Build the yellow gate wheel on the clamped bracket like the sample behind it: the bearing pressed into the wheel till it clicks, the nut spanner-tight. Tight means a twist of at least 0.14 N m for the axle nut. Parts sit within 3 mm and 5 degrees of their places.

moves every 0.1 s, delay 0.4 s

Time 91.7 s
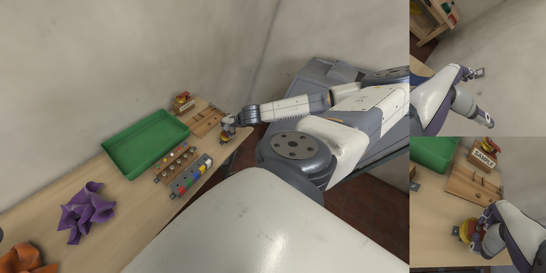C550 R531638368501600499445501584010t517529606i518565607m506543574r490540566l478540559e611546321 L346503215415491552552471580096t515512623i521394624m504394625r487393622l472396602e398575247 E453551

R499500500500488500500i499504501l500500502e490488509
R499500500500488500500e493492507
R500500501500488500500
R500500501500488500500
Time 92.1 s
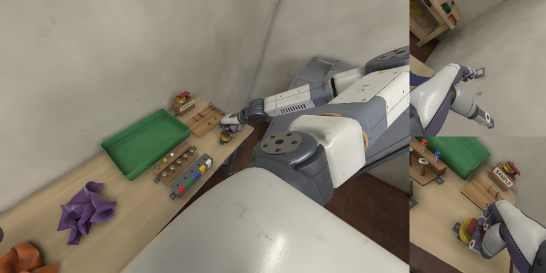C550 R531637368500600500419500558005t518532605i518561607m506543572r490540564l479539558e607537324 L346503215415491552552471580096t515512623i521394624m504394625r487393622l472396602e398575246 E453551

R500501500500488500500i500499500
R499500499500488500500
R500500499500488500500
R499500499500487500500
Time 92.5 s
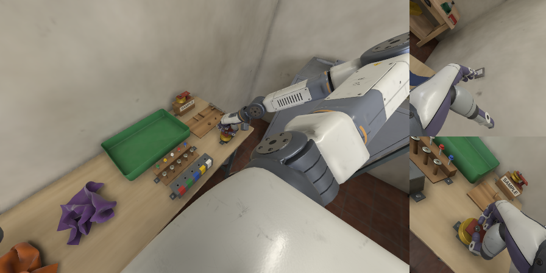C550 R531637368500600500411500545009t517530607i517565608m506543574r490540566l479539560e605534327 L346503215415491552552471580096t515512623i521394624m504394625r487393622l472396602e398575246 E453551

R500500500500481500500
R499500500500467500500
R499500500500454500500
R498500500500443500500
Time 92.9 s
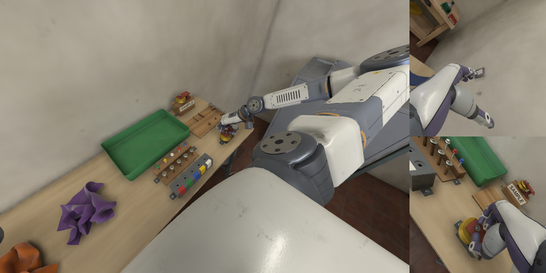C550 R531637368500600500404500528009t517529607i518565608m506543574r490540566l479539560e607539326 L346503215415491552552471580096t515512623i521394624m504394625r487393622l472396602e398576246 E453551

R498500500500438500500
R498500500500435500500
R499501499500436499500
R500501499500435499500
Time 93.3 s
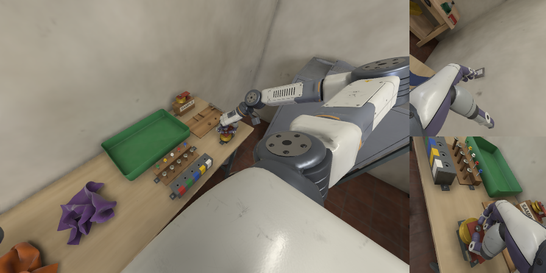C550 R531637368500600500401500487009t517529607i518565608m506543574r490540566l479539560e606546329 L346503215415491552552471580096t515512623i521394624m504394625r487393622l472396602e398576247 E453551

R500501498500434499500
R500501498500434499500
R501500499501434499500
R501500499501435499500e477506514
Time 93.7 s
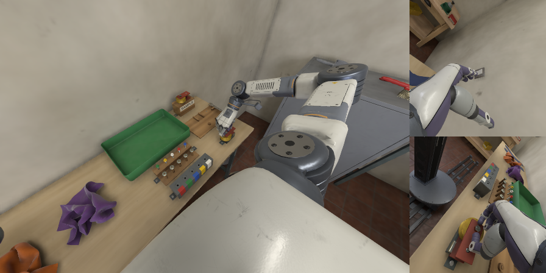C550 R530637367499600500445500417009t517529607i518565608m506543574r490540566l479539560e595555341 L346503215415491552552471580096t515512623i521394624m504394625r487393622l472396602e398576246 E453551

R501500499501438499500
R501500500501457499500
R501501500501481499500
hold
